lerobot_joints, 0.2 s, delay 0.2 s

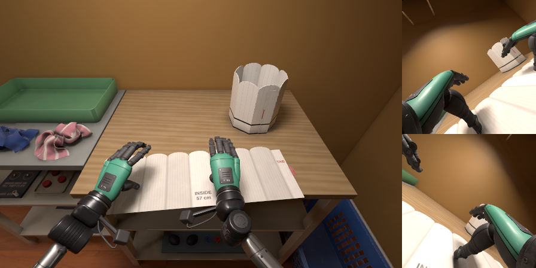R joints 4 16 -38 107 110 37 -102, 524 -41 858, 79 5 -61, 61 6 79, 96, tips 18 -7 124, 21 106 124, 4 107 125, -13 107 122, -28 105 102. L joints -13 31 -10 115 -13 3 39, 495 170 863, 75 -30 -59, -55 22 -81, 96, tips 10 16 120, 21 -106 124, 4 -106 125, -13 -107 122, -28 -104 102. Torso joints 258. Base. Head 0 36. Camera 134 1 1318, 74 0 -67, 0 -100 0
{"right_j1.pos": 4.3, "right_j2.pos": 15.7, "right_j3.pos": -38.2, "right_j4.pos": 107.3, "right_j5.pos": 110.4, "right_j6.pos": 36.9, "right_j7.pos": -101.5, "right_grip.pos": 100, "right_thumb_x.pos": 18.4, "right_thumb_y.pos": -7.2, "right_thumb_z.pos": 124.4, "right_index_x.pos": 20.7, "right_index_y.pos": 106.1, "right_index_z.pos": 123.9, "right_middle_x.pos": 4.2, "right_middle_y.pos": 106.5, "right_middle_z.pos": 125.3, "right_ring_x.pos": -12.7, "right_ring_y.pos": 107.0, "right_ring_z.pos": 121.7, "right_little_x.pos": -28.1, "right_little_y.pos": 104.7, "right_little_z.pos": 102.0, "left_j1.pos": -12.7, "left_j2.pos": 30.8, "left_j3.pos": -9.7, "left_j4.pos": 114.9, "left_j5.pos": -13.4, "left_j6.pos": 2.6, "left_j7.pos": 38.7, "left_grip.pos": 100, "left_thumb_x.pos": 9.6, "left_thumb_y.pos": 16.2, "left_thumb_z.pos": 120.5, "left_index_x.pos": 21.1, "left_index_y.pos": -105.7, "left_index_z.pos": 124.2, "left_middle_x.pos": 4.0, "left_middle_y.pos": -106.2, "left_middle_z.pos": 125.3, "left_ring_x.pos": -12.5, "left_ring_y.pos": -106.9, "left_ring_z.pos": 121.6, "left_little_x.pos": -28.1, "left_little_y.pos": -104.4, "left_little_z.pos": 102.2, "t1.pos": 258.4, "forward.pos": 0.0, "left.pos": 0.0, "turn_left.pos": 0.0, "pan.pos": -0.1, "tilt.pos": 36.0}

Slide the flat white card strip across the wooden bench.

{"right_j1.pos": 2.5, "right_j2.pos": 17.5, "right_j3.pos": -37.7, "right_j4.pos": 108.9, "right_j5.pos": 109.4, "right_j6.pos": 36.7, "right_j7.pos": -100.3, "right_grip.pos": 100, "right_thumb_x.pos": 13.1, "right_thumb_y.pos": -17.3, "right_thumb_z.pos": 120.5, "right_index_x.pos": 21.3, "right_index_y.pos": 105.4, "right_index_z.pos": 124.6, "right_middle_x.pos": 4.2, "right_middle_y.pos": 106.7, "right_middle_z.pos": 125.3, "right_ring_x.pos": -12.7, "right_ring_y.pos": 107.2, "right_ring_z.pos": 121.6, "right_little_x.pos": -28.4, "right_little_y.pos": 105.0, "right_little_z.pos": 101.8, "left_j1.pos": -12.3, "left_j2.pos": 29.2, "left_j3.pos": -10.6, "left_j4.pos": 114.4, "left_j5.pos": -14.1, "left_j6.pos": 2.3, "left_j7.pos": 37.8, "left_grip.pos": 100, "left_thumb_x.pos": 18.0, "left_thumb_y.pos": 21.4, "left_thumb_z.pos": 118.8, "left_index_x.pos": 21.1, "left_index_y.pos": -105.6, "left_index_z.pos": 124.2, "left_middle_x.pos": 4.0, "left_middle_y.pos": -106.2, "left_middle_z.pos": 125.3, "left_ring_x.pos": -12.6, "left_ring_y.pos": -106.9, "left_ring_z.pos": 121.5, "left_little_x.pos": -28.1, "left_little_y.pos": -104.4, "left_little_z.pos": 102.2, "t1.pos": 258.0, "forward.pos": 0.0, "left.pos": -0.2, "turn_left.pos": 0.0, "pan.pos": -0.1, "tilt.pos": 36.0}
